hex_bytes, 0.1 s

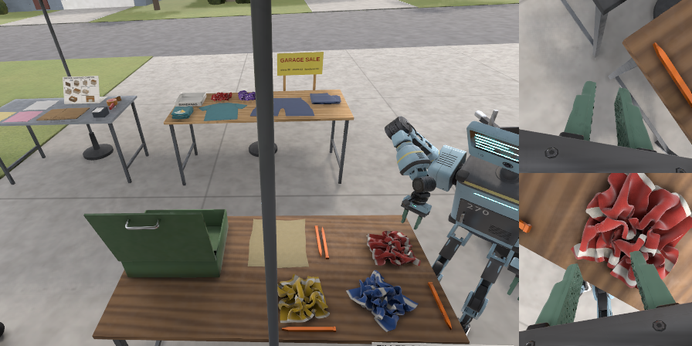R 651 1044 1082, -13 99 -12, -66 1 75, 50. L 888 1054 706, -35 88 -32, -65 1 76, 21. Base. Camera 1265, -3 56 83, 100 5 0

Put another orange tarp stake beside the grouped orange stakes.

8008008008008008008BD800800800800800800CEE82181B7F1
